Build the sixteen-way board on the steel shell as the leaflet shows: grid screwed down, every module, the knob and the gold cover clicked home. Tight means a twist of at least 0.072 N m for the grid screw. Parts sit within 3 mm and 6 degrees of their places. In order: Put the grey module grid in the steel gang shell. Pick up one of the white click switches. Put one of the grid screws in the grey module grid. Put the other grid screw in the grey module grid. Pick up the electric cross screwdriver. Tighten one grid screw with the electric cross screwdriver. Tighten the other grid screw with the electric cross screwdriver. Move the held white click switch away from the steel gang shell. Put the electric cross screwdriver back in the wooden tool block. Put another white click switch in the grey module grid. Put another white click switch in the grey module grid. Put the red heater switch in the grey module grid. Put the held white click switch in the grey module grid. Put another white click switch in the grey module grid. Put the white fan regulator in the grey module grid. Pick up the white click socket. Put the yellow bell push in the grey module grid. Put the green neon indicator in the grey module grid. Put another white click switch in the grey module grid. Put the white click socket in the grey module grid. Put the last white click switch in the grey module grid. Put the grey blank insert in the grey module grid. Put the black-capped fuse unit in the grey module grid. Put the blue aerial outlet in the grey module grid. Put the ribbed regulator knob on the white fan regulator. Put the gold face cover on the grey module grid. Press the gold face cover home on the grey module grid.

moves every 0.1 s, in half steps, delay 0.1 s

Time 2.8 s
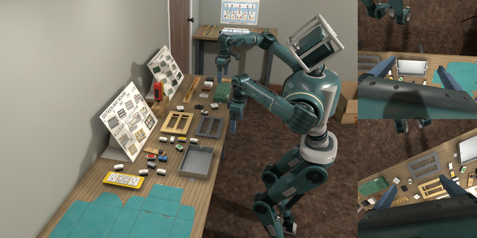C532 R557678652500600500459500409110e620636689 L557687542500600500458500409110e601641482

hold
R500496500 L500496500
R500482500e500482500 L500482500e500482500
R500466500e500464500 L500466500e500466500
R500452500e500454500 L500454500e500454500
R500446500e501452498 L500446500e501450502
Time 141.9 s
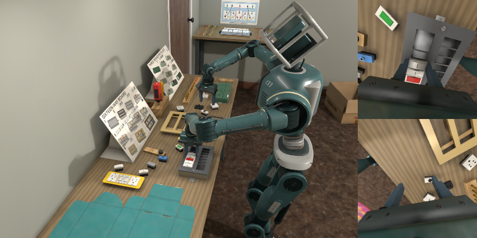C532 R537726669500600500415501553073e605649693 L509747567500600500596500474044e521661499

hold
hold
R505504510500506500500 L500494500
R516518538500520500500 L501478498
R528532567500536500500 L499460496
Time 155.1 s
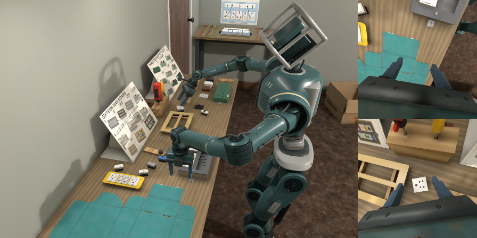C532 R495741699447584488478500598073e591669685 L495727507500600500597500474073e542650453

hold
hold
hold
R498516499500502500486
R496532499500504500500
R498542499
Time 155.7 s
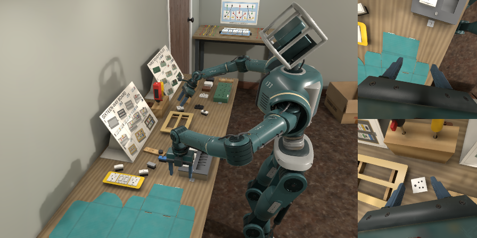C532 R494743699447584488479500598063e591670685 L495727507500600500597500474073e542650453

R500540500500502500500
R500528500
R498516499
R500508500
hold
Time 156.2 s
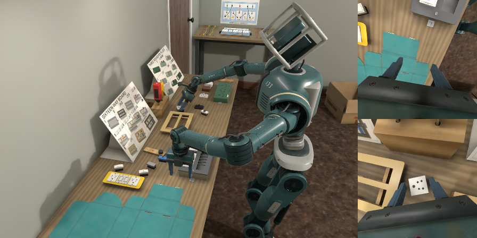C532 R494751699447584489480500598059e588675681 L495728507500600500597500474073e542650453

hold
R500500500500500500471
hold
hold
hold
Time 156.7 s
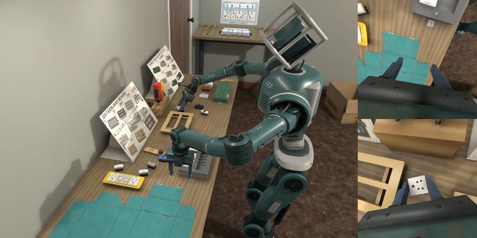C532 R494751699447584489480500598044e588675682 L495728507500600500597500474073e542650453

hold
hold
R500480500 L499500502
R500458500e508468515
R504438499501500496500 L499500502
R512426493503500490500 L499500502
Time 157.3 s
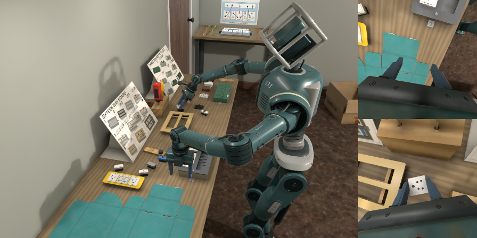C532 R494745699447584489480500598044e590669684 L495727507500600500597500474073e542650453

R532414485505500476500
R549404477507500462500
R559398472508500454500
R564400469509500450500
R559412472510500455500
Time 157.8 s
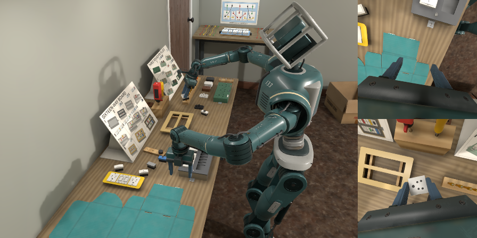C532 R504724694468595494480500598044e593655688 L495727508500600500597500474073e542650453

R547430477507500464500
R531454486503500476500
R517474491501500484500
R507488496
R501496498
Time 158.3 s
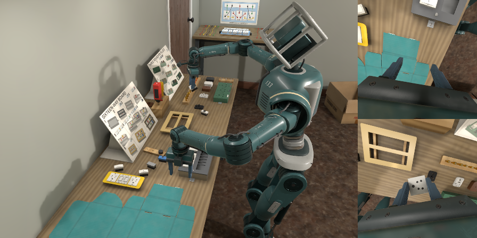C532 R515708689496600499480500598044e591646687 L495727508500600500597500474073e542650453

hold
hold
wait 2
B500503494
B499508483
B498514470
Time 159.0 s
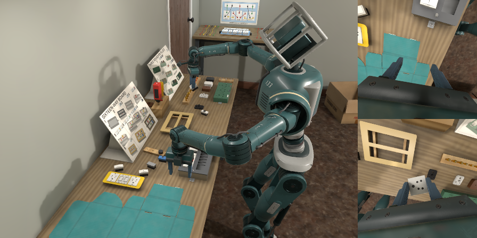C532 R517707690497600499482500598044e593645686 L493727509500600500596500472073e540650453

B497520459
B497525449
B497529440
B497532434
B497535429
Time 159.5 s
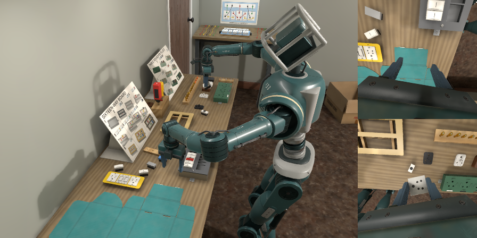C532 R542707695497600500502500600044e616645676 L483727522500600500589500454073e518650459

B498536425
B498537422
B497536425
B497535428
B497532433
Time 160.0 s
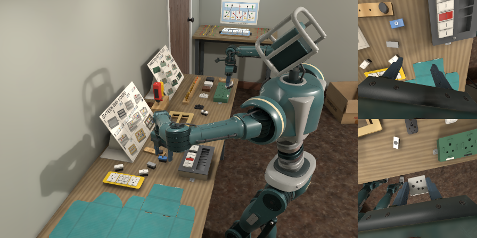C532 R578707693497600501529500596044e644645655 L474727543500600499572500431073e489650473

B497529439
B497525447
B498520457
B499515469
B499509482
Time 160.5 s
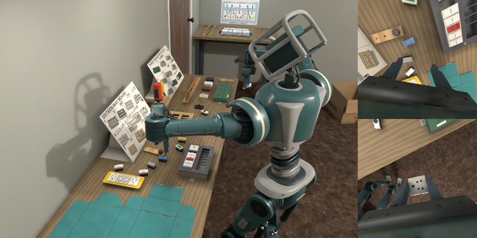C532 R600707687497600501546500589044e658645638 L471727559500600500559500419073e473650487

hold
hold
hold
R500500500
hold
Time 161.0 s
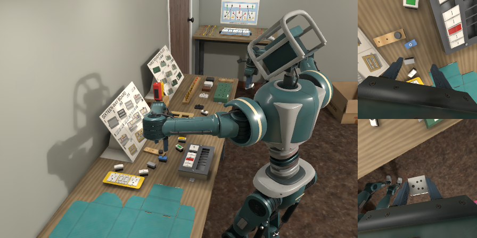C532 R602707687497600501547500588044e659645637 L471727560500600500558500418073e472650488

hold
hold
L516508530500488500500
L531518562500476500500
L546526589500466500500
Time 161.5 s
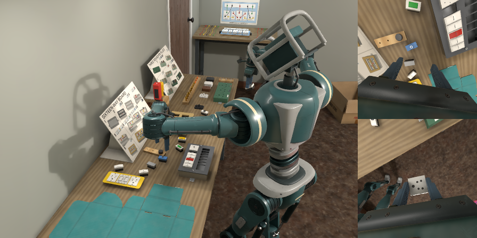C532 R602707686497600501547500588044e659645637 L473729564500600500562500422073e472650490

L553530602500460500500
L559532610500456500500
L557530609500456500500
L555530609500458500500e540520617
L553530602500462500500
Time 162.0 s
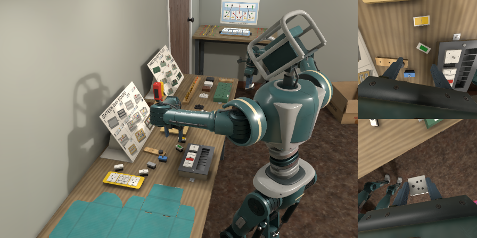C532 R602707687497600501547500588044e659645637 L489738594501600499589499454073e479656524

L545524587502468501500
L534520567502474501500
L522512544502482501500
L513506525499490502500
L505502510
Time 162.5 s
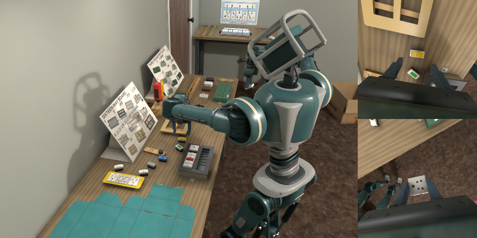C532 R602707687497600501547500588044e659645637 L498742610500600500596500474073e488661540

L501502502
hold
hold
hold
L497512503502496499486
L496526507502494499500
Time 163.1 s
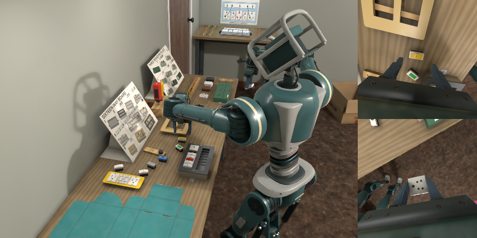C532 R602707687497600501547500588044e659645637 L498743611500600500597500475072e489661540

L496538507500494500500
L498538508
L499536504500498500500
L499528504
L499520502
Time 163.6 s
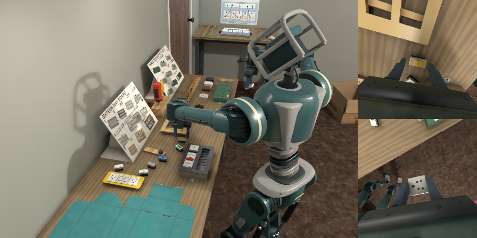C532 R602707687497600501547500588044e659645637 L497753612500600500597500478059e492667543

L500510500
L498504499
hold
hold
L502500501500500500471
hold
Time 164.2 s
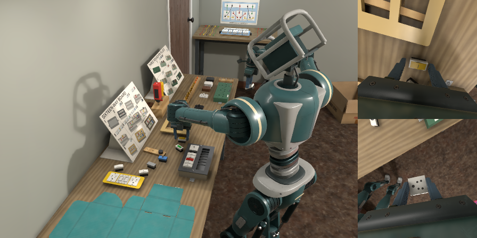C532 R602707687497600501547500588044e659645637 L497754612500600500597500478059e492668543

hold
hold
hold
hold
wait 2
L500484500
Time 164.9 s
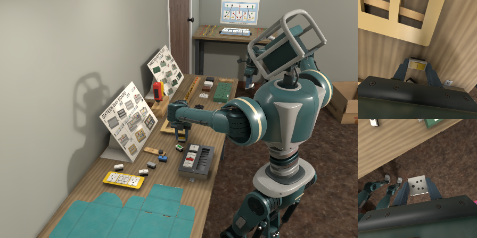C532 R602707687497600501547500588044e659645637 L497754612500600500597500478044e492668543

L501466498
L500450492
L505446483
L514452460
L524464434498502499500
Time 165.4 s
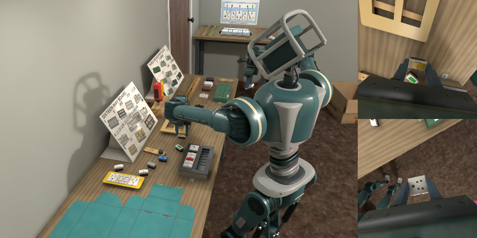C532 R602707687497600501547500588044e659645637 L498743610500600501598500478044e486661538

L532478409
L539484393498504499500
L540488389e464478424
L538490396498502499500e471478429
L531492413498502499500e481488444
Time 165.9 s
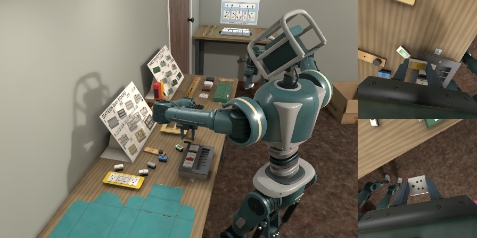C532 R602707687497600501547500588044e659645637 L507738585500600501597500475044e476654519

L524494434e487490459
L515498457498502499500
L509496476
L503500489
hold
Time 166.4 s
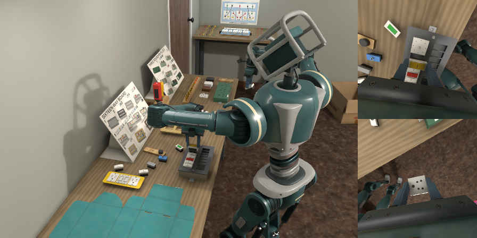C532 R602707687497600501547500588044e659645636 L511736572500600500597500474044e474653512

hold
L500500500
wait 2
L498502508500502500500
L496506513
L497514511499502502500
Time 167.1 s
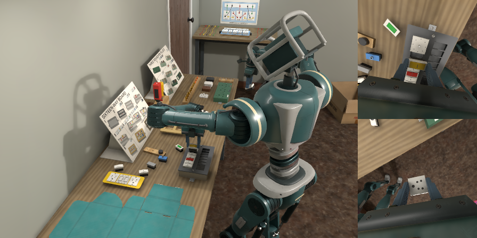C532 R602707687497600501547500588044e659645636 L511737572500600500596500473044e474653513

L499520504
L500526500
L500528500
L500522500
L500514500
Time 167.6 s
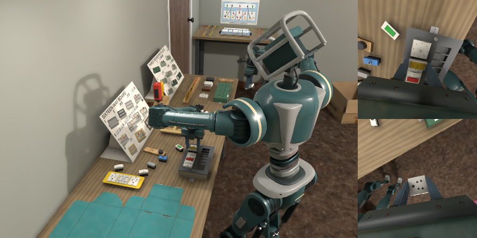C532 R602707687497600501547500588044e659645636 L511743573499600500596501473044e475656515

L500506500
hold
hold
L498514501
L498526501
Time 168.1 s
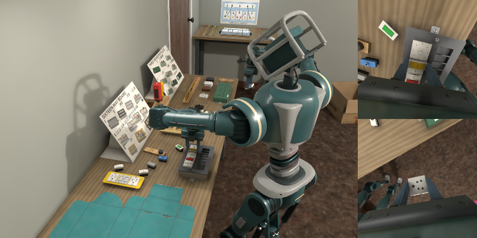C532 R602707687497600501547500588044e659645636 L511744573499600500596501473044e475657515

L498534501
L498532501
L498534501
L498532501
L498518501
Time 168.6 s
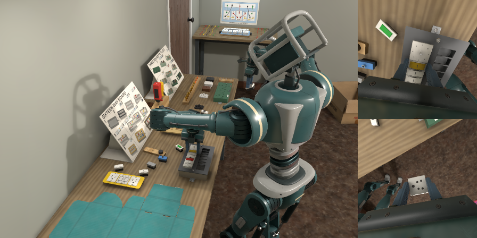C532 R602707686497600502547500588044e659645636 L511747573499600500596501473044e476659516

L498504501
L498500501
L498500501
hold
hold
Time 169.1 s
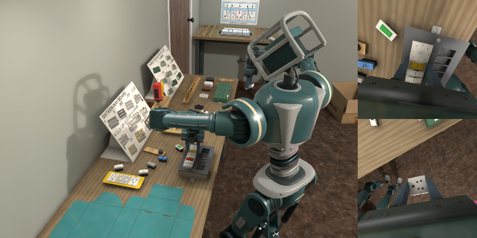C532 R602707687497600501547500588044e659646637 L511747573499600500596501473044e475659515

hold
L498498501
L498496501
hold
hold
hold
L500500500
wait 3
L500500500500500500510
L500500500500500500509
hold
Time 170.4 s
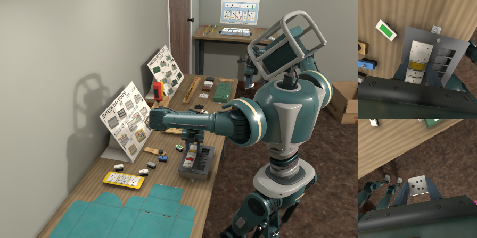C532 R602707687497600501547500588044e659645636 L511747573499600500596501473052e475659515

hold
L500494500
L500480500
L498466501
L496456507500504500500
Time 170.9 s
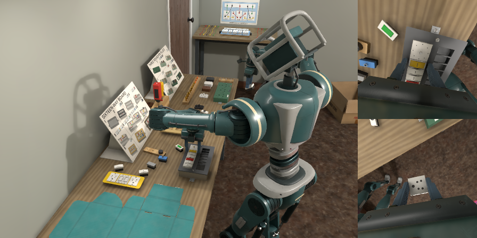C532 R602707687497600501547500588044e659645636 L511744573499600500596501473053e475658515

L487462517500514500506
L469482534501528498500
L453502551501542498500
L446518561500550500500
L445526563500552500500
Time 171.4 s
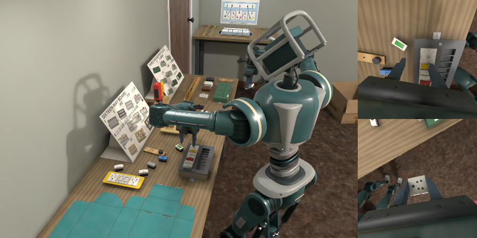C532 R602707687497600501547500588044e659645636 L502740583500600500585500447059e476656518

L452524554500546500500
L464516541502534501500
L478510525502522501500
L488506513502510501500e505498512
L496504505502504501500
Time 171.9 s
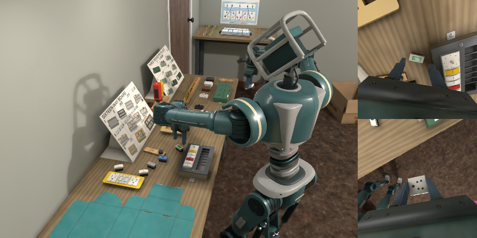C532 R602707687497600501547500588044e659645636 L494744593500600500567500426059e479659525

hold
L498500499500500500500
hold
hold
hold
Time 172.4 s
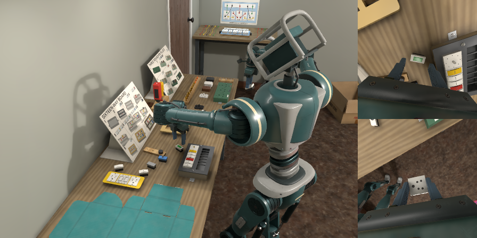C532 R602707687497600501547500588044e659645636 L493744593500600500566500425059e479658525

L501516498500500500495
L499534498
L499542498500498500500
L499538498
L501528498
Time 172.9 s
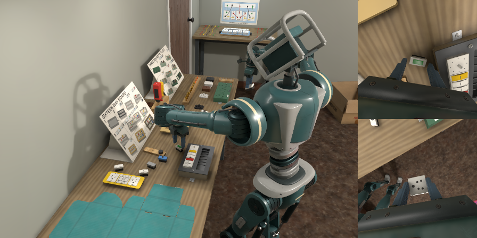C532 R602707687497600501547500588044e659645636 L493751593500600500567500426054e480661526

L500518500
hold
hold
L500500500
L500500500500500500476
hold
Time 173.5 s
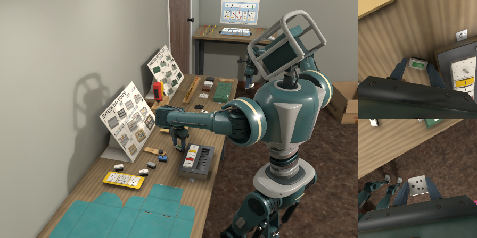C532 R602707687497600501547500588044e659645636 L493754593500600500567500426053e480664527

hold
hold
hold
hold
L500482500
L501464498
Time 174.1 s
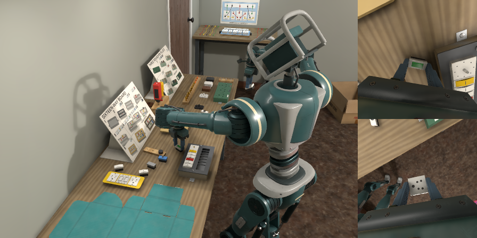C532 R602707687497600501547500588044e659645636 L493754593500600500567500426044e480663527

L504448495500498500500
L512444487500494500500
L529448465498484499500
L548458444498474499500
L565474424498464499500
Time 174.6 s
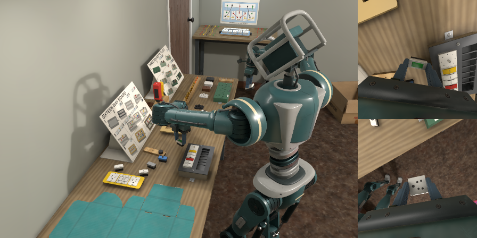C532 R602707687497600501547500588044e659645637 L497741587500600500573500432044e476656519

L577486412498458499500e486484456
L578496409498458499500
L572500415498460499500
L562502427498466499500
L548502444498472499500
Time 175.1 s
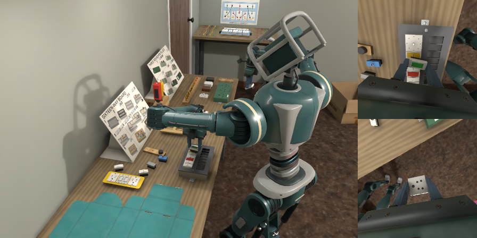C532 R602707687497600501547500588044e659646636 L516738565500600500592500462044e474655509

L532502464500482500500
L518502481500490500500
L507500490
hold
L500500500
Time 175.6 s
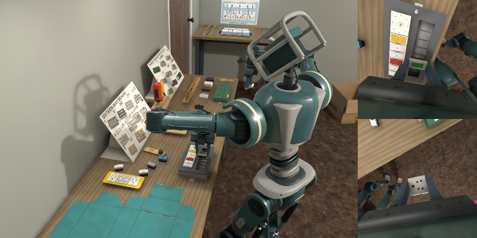C532 R602707687497600501547500588044e659646636 L523738558500600500596500473044e473656507

hold
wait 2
L502510501
L504522499
L502526499501500502500
L500524500
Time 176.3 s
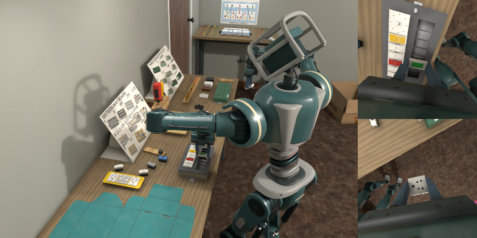C532 R602707687497600501547500588044e659646636 L523740558500600500596500473044e474657508

L500518500500500500500
L499510502
hold
hold
hold
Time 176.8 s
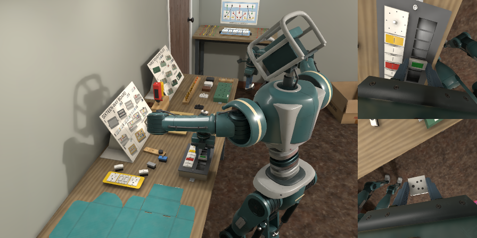C532 R602707687497600501547500588044e659646636 L523744558499600501596501473044e474659509

L500512500
L498526499
L498534499e503510509
L498534499
L498534499
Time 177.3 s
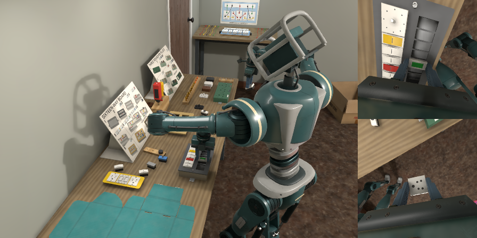C532 R602707686497600501547500588044e659646636 L523747558500600501596501473044e474660509

L498532499
L498518499
L498504499
L498500499
hold
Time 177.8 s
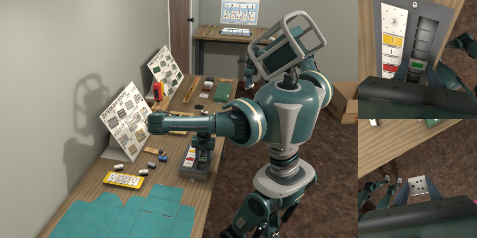C532 R602707687497600501547500588044e659646637 L523747558499600501596501473044e474660509

hold
hold
hold
L500498500
L500496500
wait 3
L500500500500500500500
hold
hold
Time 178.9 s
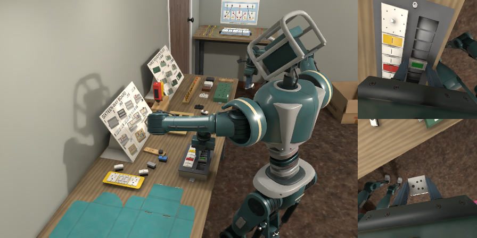C532 R602707687497600501547500588044e659645636 L523747558499600501596501473044e474660510

hold
L500500500500500500510
L500500500500500500509
hold
hold
L500494500
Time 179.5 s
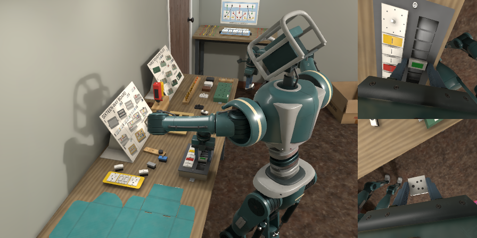C532 R602707687497600501547500588044e659645636 L523747558499600501596501473053e474660510

L500478500
L496462499
L488454498501498498500
L467456498502496499509
L435468499505492497500
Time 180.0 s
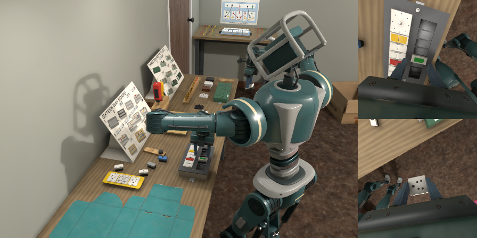C532 R602707687497600501547500588044e659645636 L521739558500600502597501474053e473657507

L409482497509490498500
L385492499511486497500
L373498497511484497500e504490418
L369500498513484498500e508492433
L369498498513484500500
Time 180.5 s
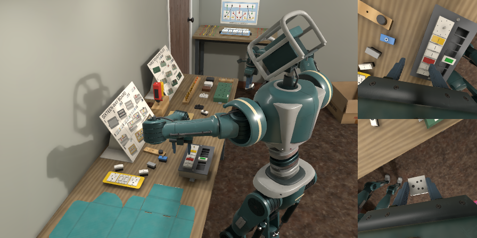C532 R602707687497600501547500588044e659645636 L489735557501599512599500487062e473652483

L370498496513484500500
L369500498513484500500
L369502498513486500500
L371504498512486502500
L369512498512484502500
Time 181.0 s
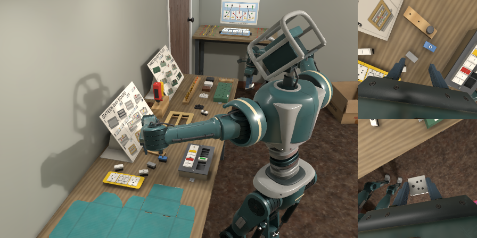C532 R602707687497600501547500588044e659646636 L458735557500598521600500499062e474653477

L373520499512484502500
L375526498512484502500
L388526497512486502500e494518546
L408524499510490503500e496520549
L431518500507492504500
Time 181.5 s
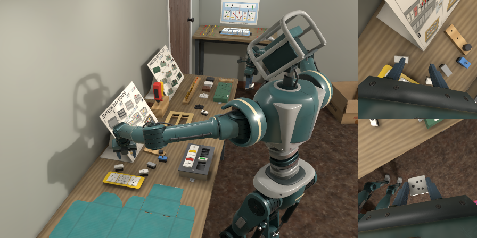C532 R602707687497600501547500588044e659645636 L426741556497595531599499513062e473658485

L458512502
L479506502502498501500
L493504502502498501500
hold
L500500500
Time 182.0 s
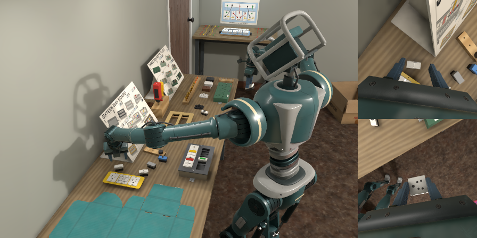C532 R602707687497600501547500588044e659646636 L418743556494594534599500516062e473662491

hold
hold
L498500493500496500500
L495500488500494500500
L494500486500492500500
L495502488500492500500
